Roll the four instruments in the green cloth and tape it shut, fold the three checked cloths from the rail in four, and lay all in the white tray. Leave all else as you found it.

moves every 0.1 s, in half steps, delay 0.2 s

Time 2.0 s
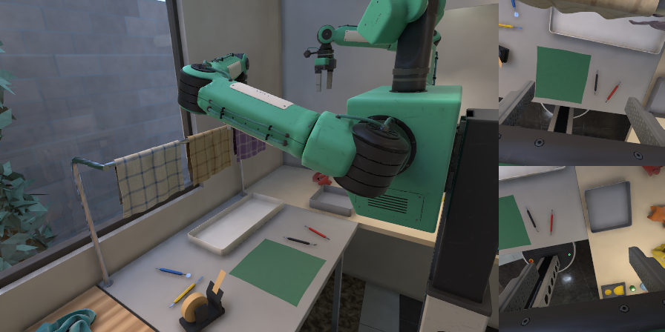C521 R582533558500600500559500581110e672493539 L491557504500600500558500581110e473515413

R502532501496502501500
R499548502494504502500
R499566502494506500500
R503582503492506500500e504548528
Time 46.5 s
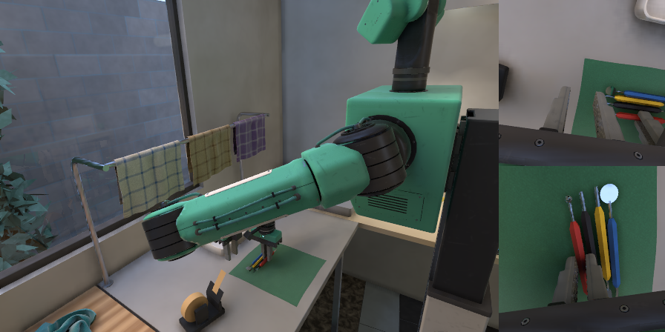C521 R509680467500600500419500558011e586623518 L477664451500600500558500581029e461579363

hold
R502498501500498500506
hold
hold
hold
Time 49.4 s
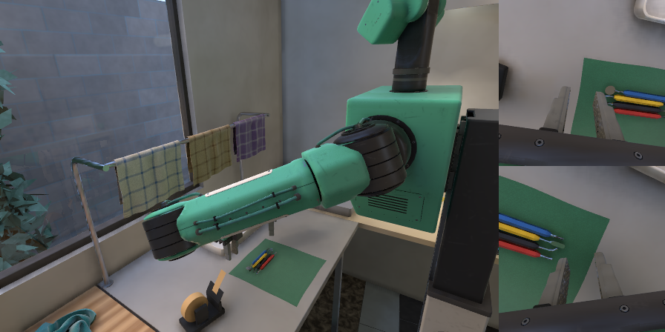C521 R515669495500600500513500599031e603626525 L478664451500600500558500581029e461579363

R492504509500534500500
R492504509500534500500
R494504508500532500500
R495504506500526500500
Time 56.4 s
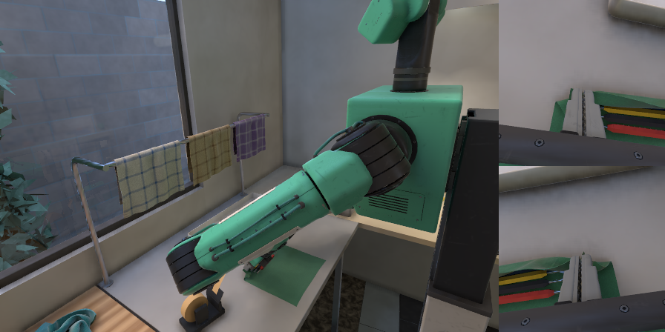C521 R516677490453582533558500582002e625637513 L490679453453581534558500581002e470599361

R514508490508500514500 L514510490508500512500
R514508492507500510500 L512508492508500512500
R511506495506500506500 L508506493505500509500
R507504496504500505500 L507502496504500505500
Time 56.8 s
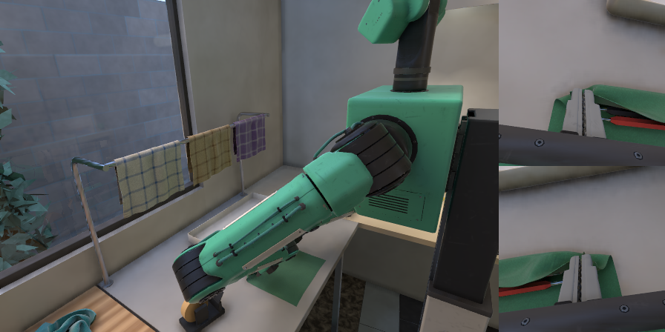C521 R518679489445574539558500581002e631638512 L493681451446574539558500581002e472603360

hold
hold
hold
R502498501500500500510 L501500498500500500510
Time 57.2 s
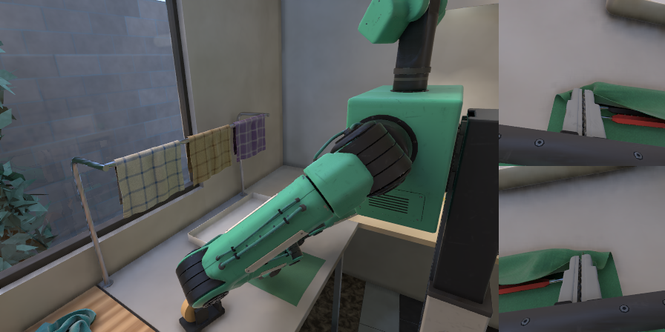C521 R520680488443571541558500581002e633638511 L494682450443571541558500581002e474605360

R504496501 L501498496
R507496502 L500498494
R509496501502500499504 L500496492500500500504
R507498502
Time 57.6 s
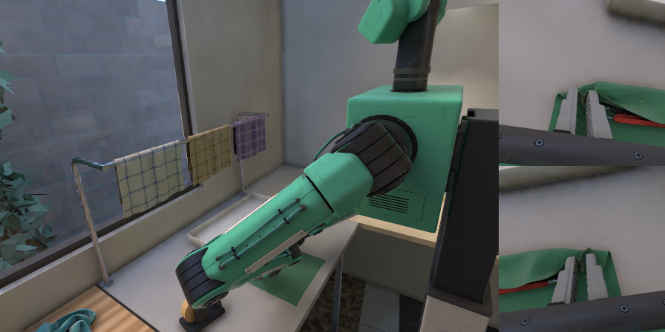C521 R520680488443571541558500581012e633638511 L494682450443571541558500581012e474605359

R506498500501500502500 L501498496
R504498501 L501498498
hold
hold
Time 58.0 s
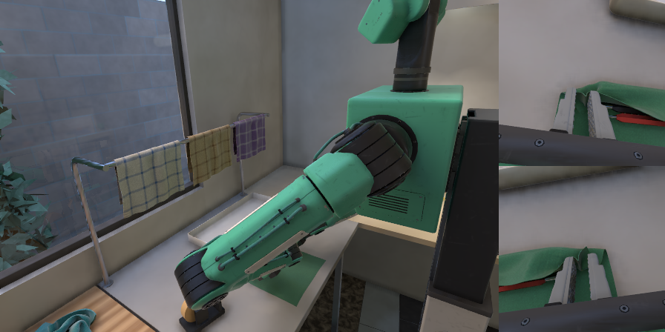C521 R521680489442571541558500581016e634638511 L494681449443571541558500581016e474605358

R506494498499500498500 L507494496
R513488494499500496505 L512486490498500499505
R523476487496500495500 L521476481497500497500
R533468479493500492503 L530468476494500494503e491486492
R546468471489500485500 L544468466489500485500e489482491
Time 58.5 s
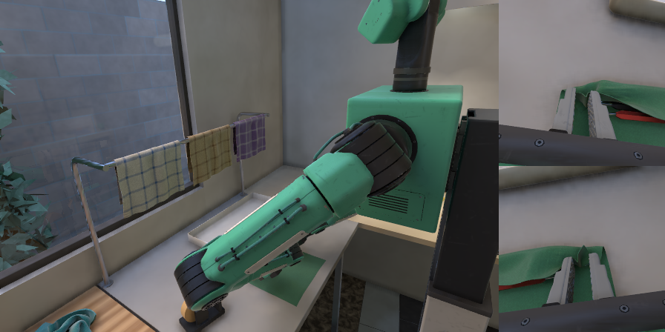C521 R522679488443572541558500581021e635638512 L495680448443572540558500581021e474604358

R554470465485500479503 L553470461485500479503e490484488
R559472461484500476500 L558472457482500476500e494488487
R561476459482500474500 L561476459482500474500e495490491
R561480459481502472500 L561480459481498472500e496492493
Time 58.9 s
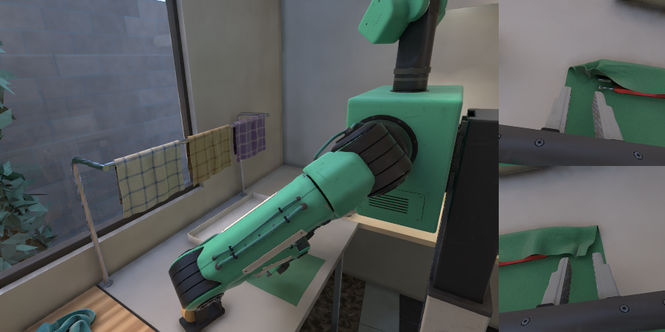C521 R531672482451580535558500582027e638638511 L503674441451580535558500581027e472601355

R559484459481502470504 L559484459481498472504e496494495
R557490462481500470500 L557490460479500473500e499496496
R555496462481500472500 L555498462479500473500e501500496
R553506463481500472500 L554506465481500472500e501500496
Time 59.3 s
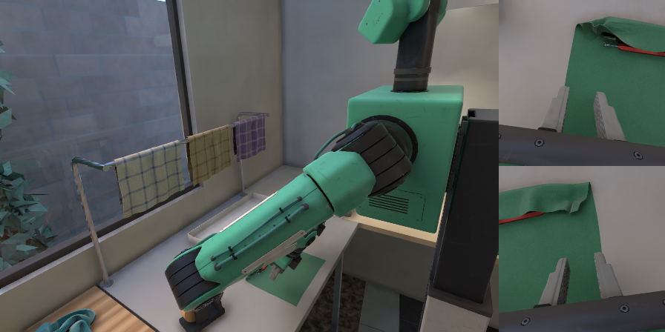C521 R544668473468592523558500581031e639639509 L516670432468592523558500582031e471600353

R550514466481500472500 L550514466482500474500e501502496
R545516470482500476500 L544516468482500476500e503504497
R538514474485502479500 L538516474485500479500e503504497
R528510481489502485500 L526512482489500485500
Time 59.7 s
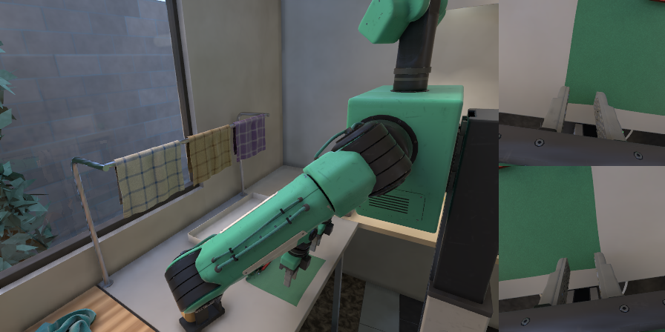C521 R555669466488599509558500582031e640640505 L527671424487599509558500581031e471600352

R517506488493500492500 L517506488493500490500
R509504495 L509502495
R504500499499500498500
hold
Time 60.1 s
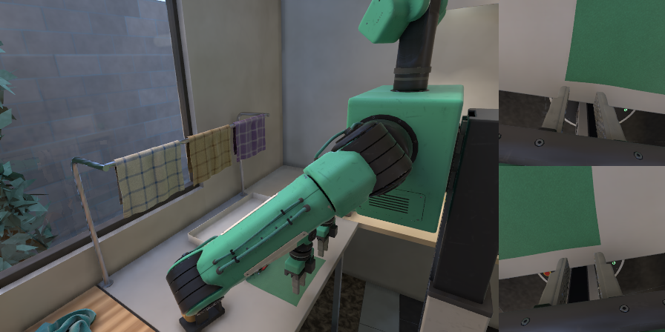C521 R561672462499600500558500581031e642641502 L533674420499600500558500581031e472601352

hold
R502506499 L502504499
R500514500 L500512500
R501524502 L500522500
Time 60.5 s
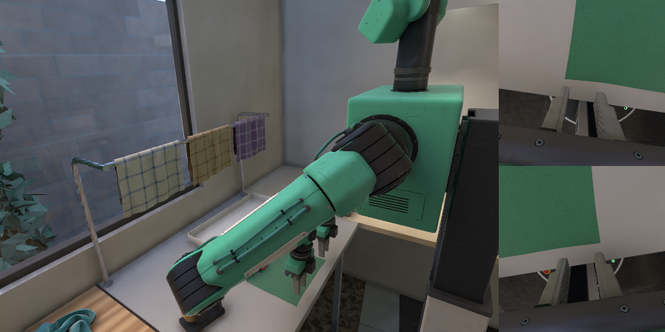C521 R561672461500600500558500581031e642641502 L533674420499600500558500581031e472601352

R501534502 L498532501
R501540502e506498506 L498538501
R501538502 L496538501499500498500
R501528502 L498528501
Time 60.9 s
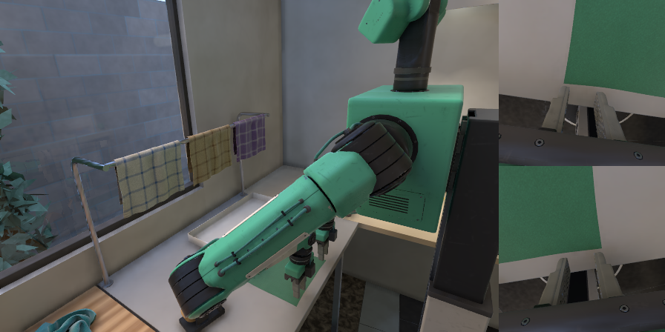C521 R561677462500600500558500581031e643641502 L532679420499600500558500581031e473602351

R502516501 L501514502
L502506499
hold
R500500500
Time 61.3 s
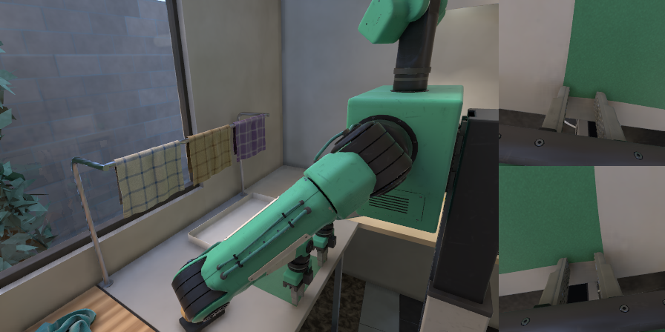C521 R561684462500600500558500581031e644640502 L532685420500600499558500581031e475604351

hold
hold
R502500499 L502500499
R502502499 L502502499
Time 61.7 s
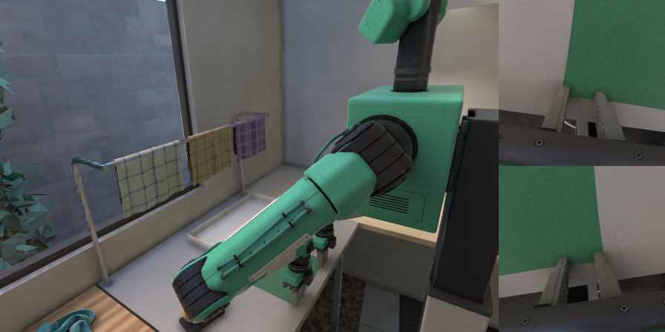C521 R560684462500600500558500581031e644640502 L532685420500600500558500581031e475604351

R502504499 L502504499
R502504499 L502504499
R502504499 L502504499
R502506499500500500493 L502506499500500500493
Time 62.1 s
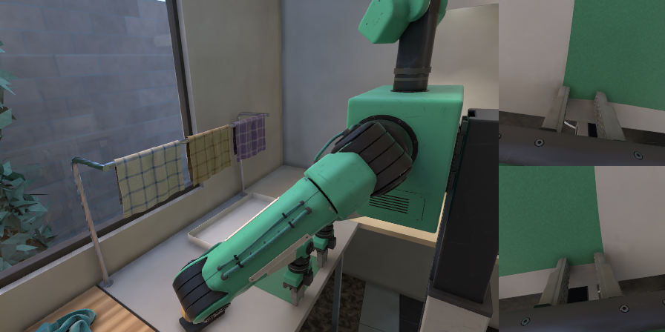C521 R560685462500600500558500581031e644640502 L532686420500600500558500581031e475605351

R501506498 L502504501
R501504496500500500492 L503504503500500500494
R499504496502500499496 L503504503
R499504496502500499492 L505504503500500500496
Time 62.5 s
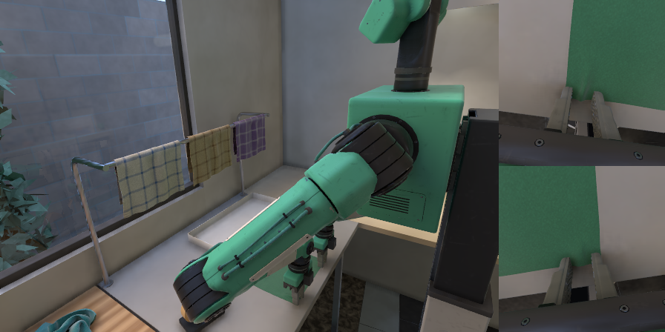C521 R560685462500600500558500581023e644640502 L532686420500600500558500581020e475605351

R499504496 L505504503
R501504496500500500496 L504504501500500500495
R499504496 L505504503
R499504496500500500496 L505504503500500500496
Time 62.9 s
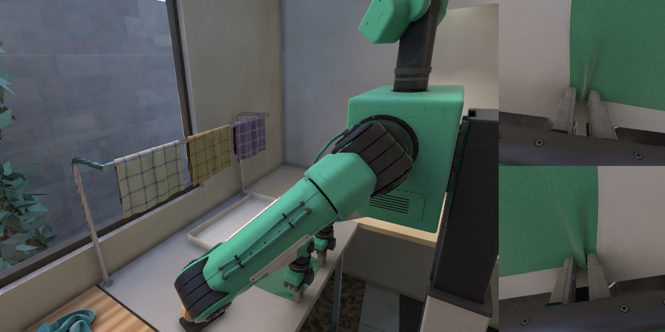C521 R560685461500600500558500581011e643641501 L533686421500600500558500581011e475605352

R498504494 L506504505
R498504492499500498497 L506504505500500500497
hold
L502504501
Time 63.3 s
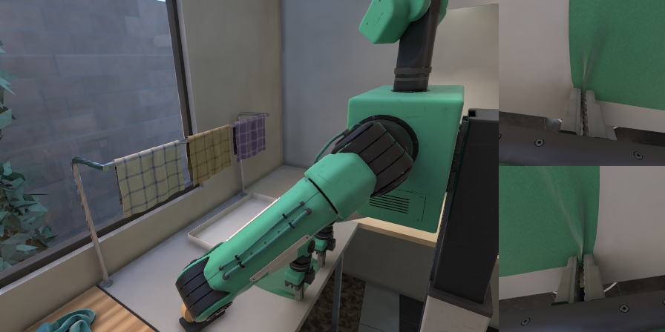C521 R559685461499600501558500581006e643641501 L533686422500600500558500581004e475606353

hold
R502504499500500500497
hold
hold
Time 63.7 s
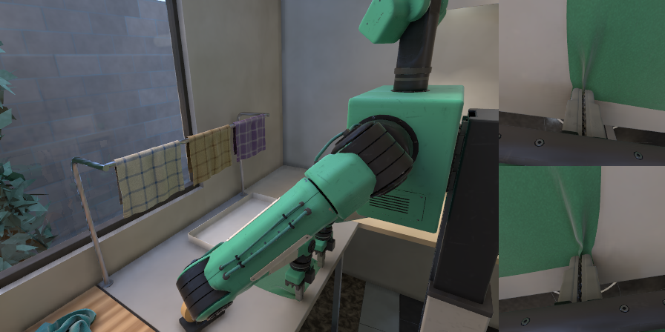C521 R559685460500600500558500581002e642642500 L534686422500600500558500581002e476606354

R502500499500500500500 L500500500
R500494500501500502500 L499494502501498502500
R499484502503500503500 L497484503503498503500
R497472503504500505500 L497472503504500505500
R493462504504500507500 L495462504505500509500
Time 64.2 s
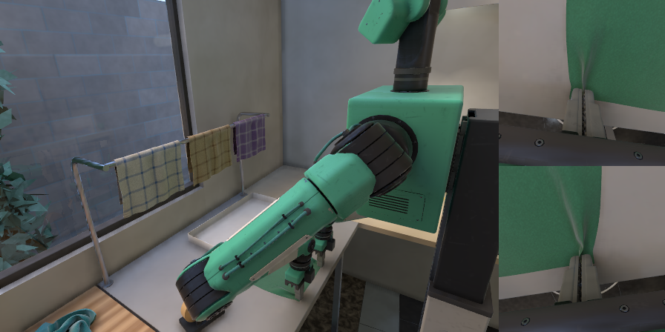C521 R558685460499600501558500581002e642642500 L533685423500600500558500582002e475606354

R492454507507500508500 L492456507505500511500
R488448510507500510500 L486448510507500510500
R483446512505500511500 L483446513507500508500e483478507
R479446515504500507500 L481446514504500507500e482476510
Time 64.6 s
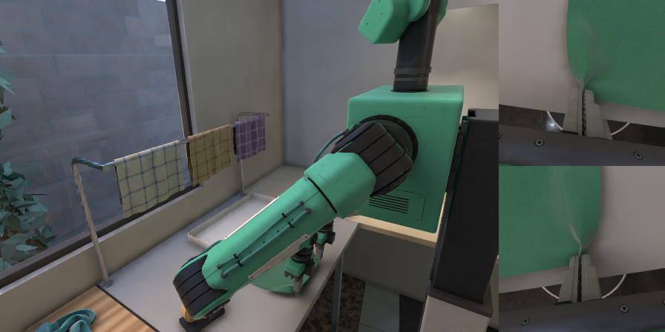C521 R557675461494600505558500581002e641641501 L531677424493600505558500582002e474605353

R478446517504500505500 L479448515504500507500e484476509
R476448518503500503500 L476448518
R474452518503500503500 L474450518503500503500
R470454519 L472454519
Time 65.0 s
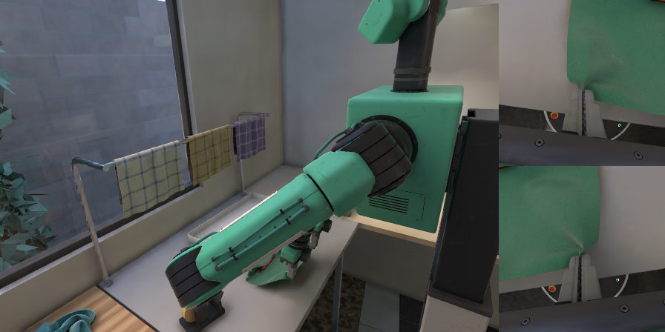C521 R552664465488599508558500581002e636641503 L527665427488599508558500582002e471600355

R467456523e452494515 L469456522501500502500
R464460526e444484536 L466460527
R463466528e440472558 L465464528
R463470530e442468557 L463468528
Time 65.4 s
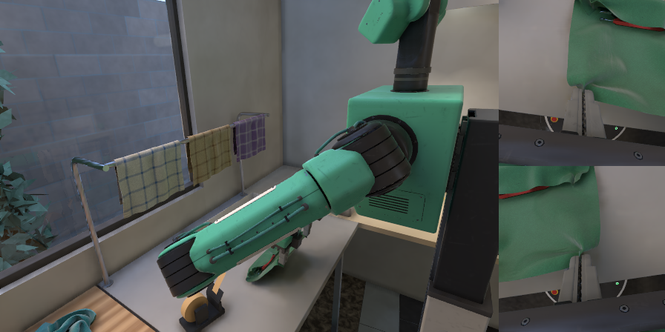C521 R545654469487599509558500582002e627641505 L520655432487599509558500582002e468594356

R461472529e448468549 L459472529
R459476529e449462551 L457476530499500498500
R457480530498500499500e449452558 L457480532
R456484532e452446561 L456484532499500498500
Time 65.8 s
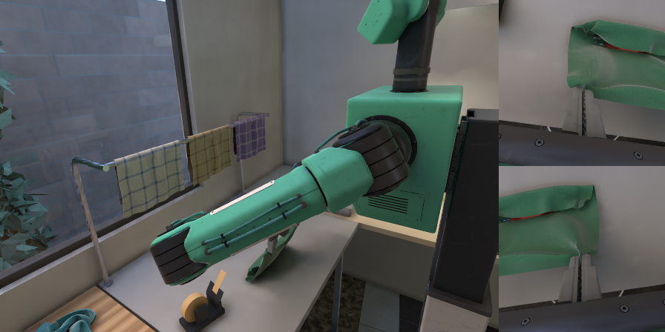C521 R536648476487599509558500582002e615635516 L511649438487599509558500582002e465588358

R454488533498500499500e453444558 L456488532498500499500
R454494535497500497500e456442555 L456492532498500499500
R456498534e461440552 L456498532499500498500
R457502532498500499500e466448540 L456502532499500496500
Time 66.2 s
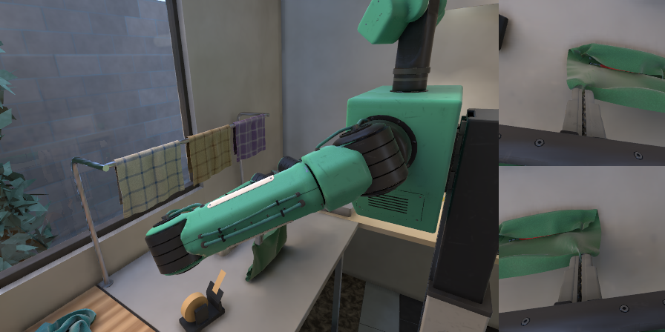C521 R526645483489599508558500582002e605624528 L501646446489599507558500582002e463584360

R457506532499500498500e473466521 L455506530
R457512532499500496500 L455512530499500498500
R457516530497500497500 L457516530499500498500
R457522532 L459520529497500497500
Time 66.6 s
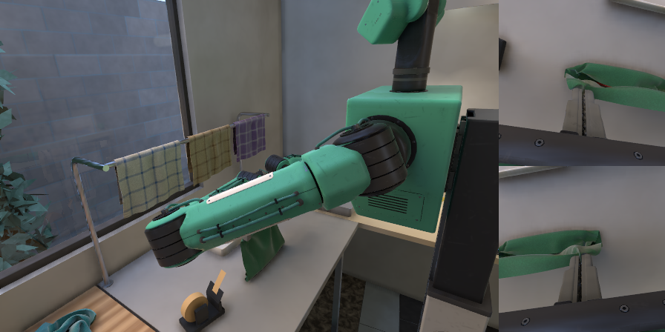C521 R516646490492599506558500582002e597613537 L491647453491599506558500582002e462582363

R461526529498500499500 L461524529
R465530528 L463530528499500498500
R466532525499500498500 L466534525499500498500e503508524
R467536523499500496500 L467538523499500496500e504508526
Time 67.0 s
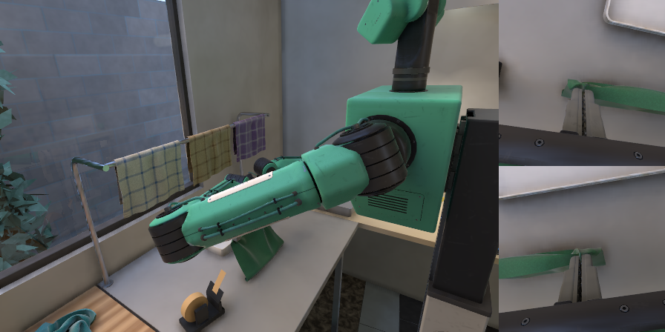C521 R508651496494600504558500582002e593612536 L482652458493600504558500582002e462583367

R471540521497500497500 L469540522497500497500
R475544520496500495500 L472544519496500495500
R478546517494500494500 L476544518496500493500
R481546512493500490500 L481546514493500490500
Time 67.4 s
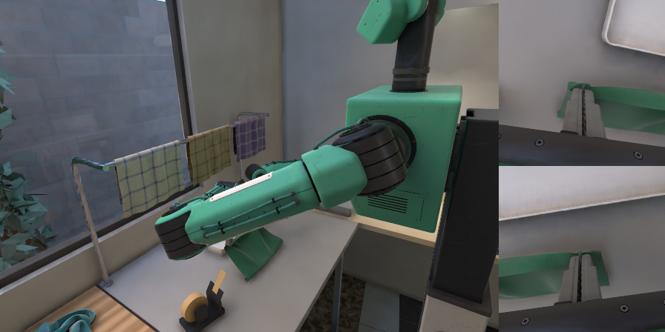C521 R500659501497600503558500582002e589612533 L475660464496600503558500582002e463585372

R486546510490500486500 L486546508490500486500
R492540507489500485500 L491538505489500485500
R495532506489500485500 L495530506489500485500
R499524502489500485500 L497524503489500485500
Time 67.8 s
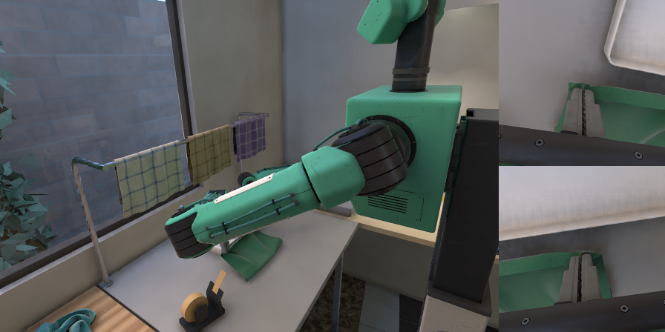C521 R495671505506600495558500582002e584613529 L470672467506600495558500582002e466590379

R500518500489500485500 L498520501489500485500
R502516499488500483500 L502516499488500483500
R502514499488500483500 L502514499488500483500
R502512501491500484500 L502512499489500485500
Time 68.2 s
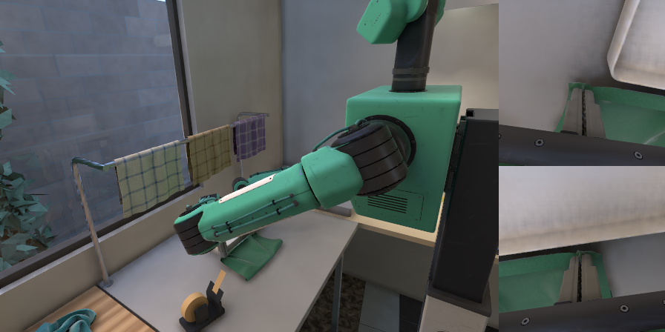C521 R495676505518597487558500582002e578613525 L469677468518597487558500582002e468593386

R502510499492500486500 L502510499490500486500
R504508499493500490500 L502508499493500490500
R504504499493502492500 L502506499493500492500
R504502499 L504502499
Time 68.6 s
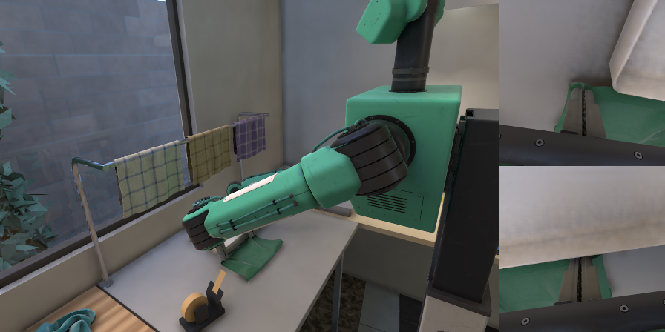C521 R495679505530593479558500582002e571611520 L469680468529593479558500581002e472595393

R502500499499500496500 L502500499497500497500
L501500498
hold
hold
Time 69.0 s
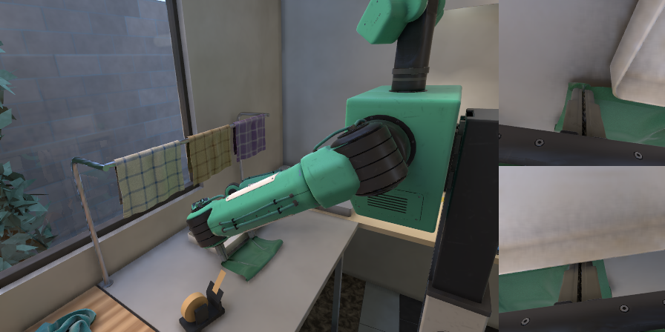C521 R495680505533591477558500581002e569610518 L469681468533591476558500581002e473596396

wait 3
R502498501498500501510 L501498498500500500510
R503498503498500501512 L499496496500500500512
R506498505 L498496494
R506496505500500500504 L498496494502500501504
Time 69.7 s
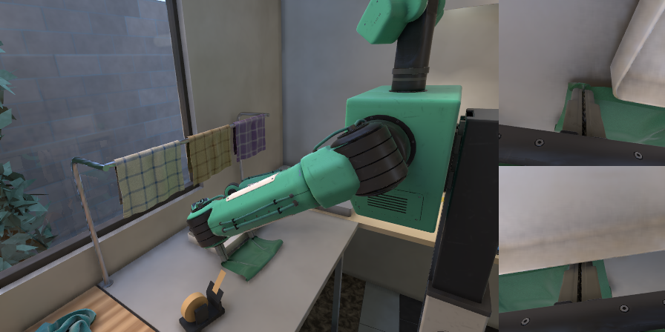C521 R495680505533591476558500581004e568610518 L469681468533591476558500581004e473596397

R505496503 L498498494
R505496503
L501498498
hold
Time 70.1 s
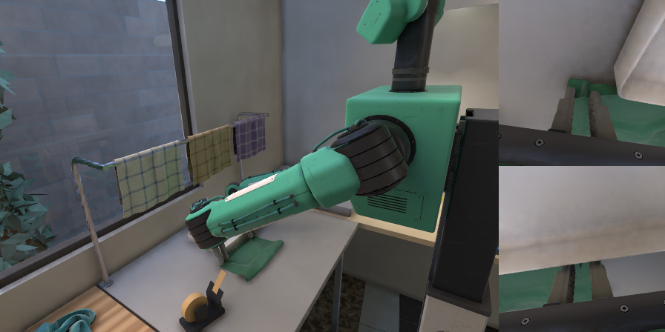C521 R495680506533591476558500581018e569610518 L468681467533592477558500581018e473596395

R502498499
hold
R502498499501500502500
hold
R502496499501500502500 L502494499501500502500e498492507
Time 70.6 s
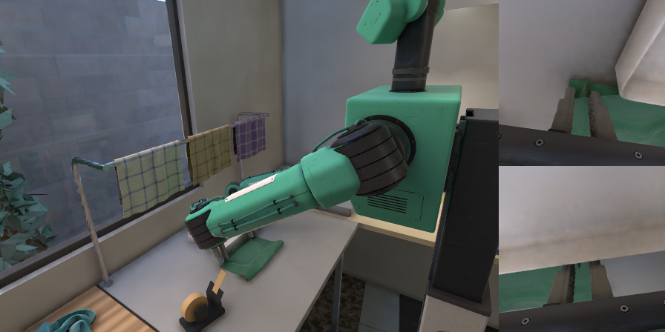C521 R495680507533591476558500581018e569610519 L468681467533592477558500581018e473596395

R502490499503500503500 L501490498501500504500
R502484499507500510503 L499482498507500508503
R502476499511500515500e528502529 L499474498511500515500
R506468498515496521503e536500535 L502466493513500521504
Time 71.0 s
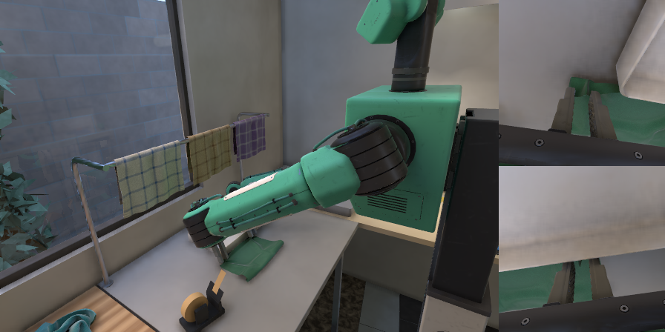C521 R495679507531592478558500581018e570610519 L468680467531592478558500581018e472595394

R510464497516490524500 L510460486515500523500
R517466493513484523508 L523458478515500521500
R520470490508478520500 L534460469513500517500
R523474487507472517507 L539464465511500515504
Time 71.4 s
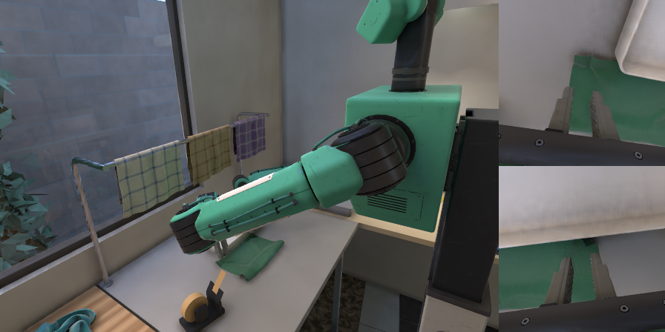C521 R496672507516598489554500584030e579611527 L469673465516598488558501581022e467591384

R525480486506468513500 L543468462508500512500
R524484484504468511506 L545472461507500508500
R523486485503468510500 L543476462506500506500e494488460
R522488483502466506506 L541480462504500505503
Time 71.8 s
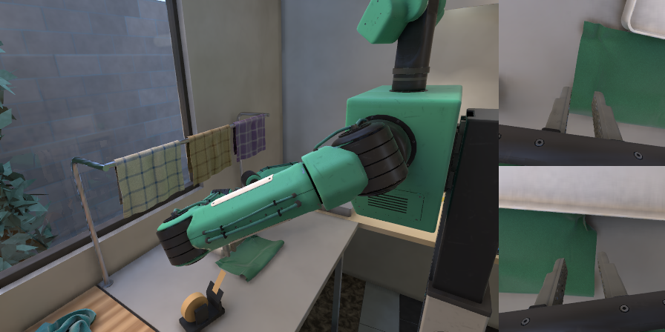C521 R501668504506600497535501594043e587611533 L477665457505600496558500581026e464588370

R519490482501466504500 L540484461502500506500
R517492480501466504506 L542488460501500504500
R515492481501466504500 L545490461502500501500
R515494481501466502506 L542494460
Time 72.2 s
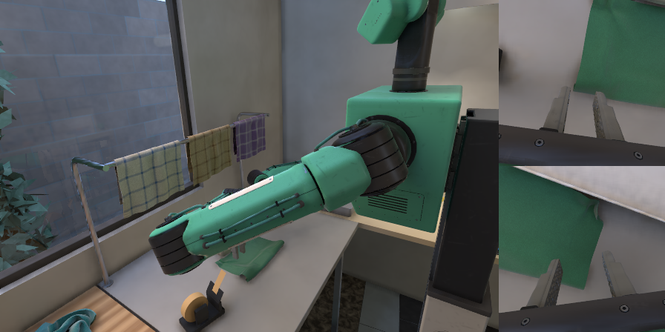C521 R505666500501600500510500599055e591611536 L486662449501600499558501582029e463586362

R514496479499466502500 L540498461
R514498479498466501505 L541498462e502498479
R512498478500466500500 L541498462
R509498476500466500507e489488504 L539498463
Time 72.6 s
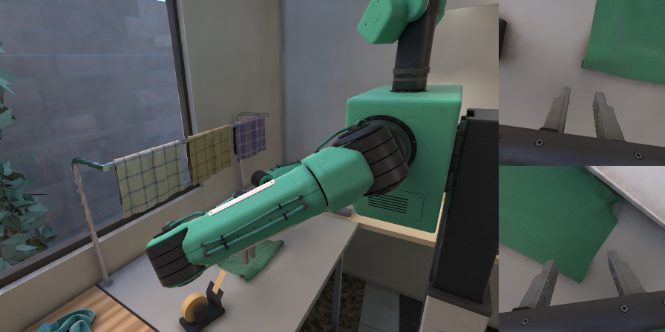C521 R508665496499600500485500599066e592610537 L494661440500600500558500582029e464587355

R509500474500466500500 L539500463
R509502474500466500504 L537500464
R506502471500466500500 L533502465
R501502468500466500504 L532502467
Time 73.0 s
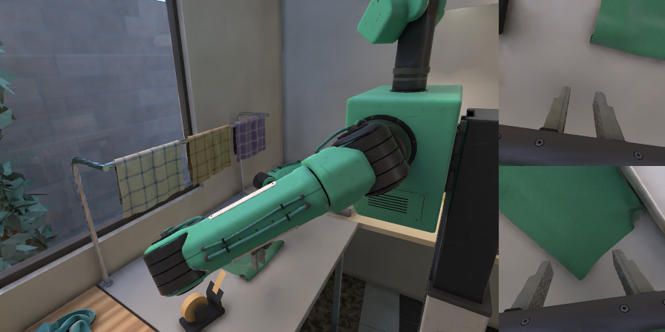C521 R510665491500600500460500592077e591608538 L502661432501600500558500582029e465587349

R500504466500466500500 L528502468
R498504465500466500505 L524504470
R494506460500466500500 L524506470
R492506461498468501503 L523504472
